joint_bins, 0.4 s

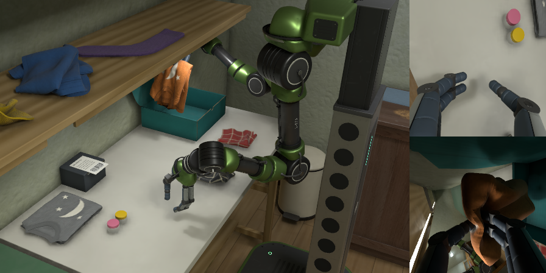R joints 14 33 83 103 -95 118, 643 -128 292, 6 86 -51, -3 -51 -86, 0, tips 0 -8 142, 12 9 144, -12 7 144. L joints 60 -18 137 47 -92 109, 326 436 83, 26 15 -96, 92 -35 19, 39, tips 0 29 146, 12 -28 147, -12 -28 147. Torso joints 557. Base. Camera -304 1533 1040, 38 -78 -49, -89 -45 3

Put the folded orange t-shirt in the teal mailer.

128 129 126 100 115 125 0 128 128 128 128 128 128 128 128 128 128 128 128 128 128 128 80 128 128 128 128 128 128 128 128 128 128 128 128 128
